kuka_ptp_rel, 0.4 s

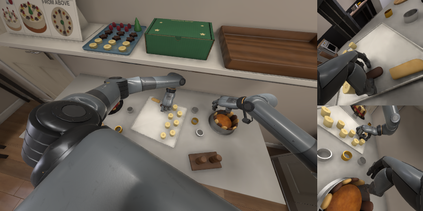R joints 44 54 -55 101 77 -49 -36, 591 -114 107, 19 -5 -98, 19 98 -2, 27, tips 17 25 123, 25 69 124, 6 68 125, -13 40 66. L joints 47 39 -58 73 90 -99 -128, 504 204 7, 4 1 -100, 97 24 4, 19, tips 17 -22 107, 26 -70 109, 6 -44 75, -13 -40 67. Torso joints 737. Base. Head 30 56. Camera 112 36 660, 48 28 -83, 50 -87 0

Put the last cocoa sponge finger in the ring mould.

R: PTP_REL {A1 0.04, A2 0.06, A3 0.04, A4 0.11, A5 0.01, A6 -0.07, A7 0.09}
L: PTP_REL {A1 -1.67, A2 2.82, A3 -0.18, A4 5.72, A5 -1.43, A6 3.15, A7 1.75}
L: GRIP(19.4)
SET_torso({t1 -0.9})
